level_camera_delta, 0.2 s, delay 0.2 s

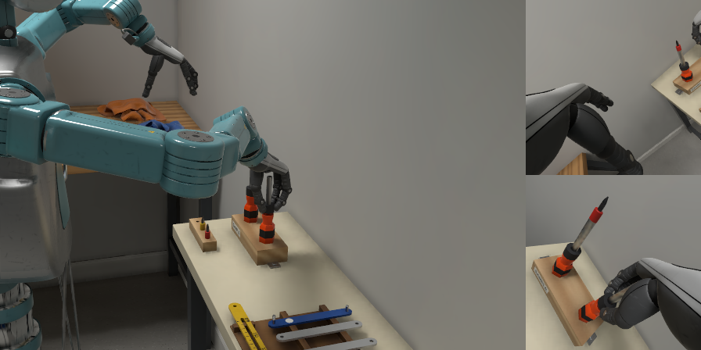R 32 583 1331, 0 100 -1, 78 0 63, 18, tips 14 30 124, 24 64 125, 6 62 125. L -214 413 1616, 0 100 0, -94 0 -33, 96, tips 15 12 123, 21 -106 124, 4 -106 125. Base. Camera 705, 1 36 93, 100 -3 0

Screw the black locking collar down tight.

R502500499501609499485t503512497i499494498m500495498 L500500500 B500500500
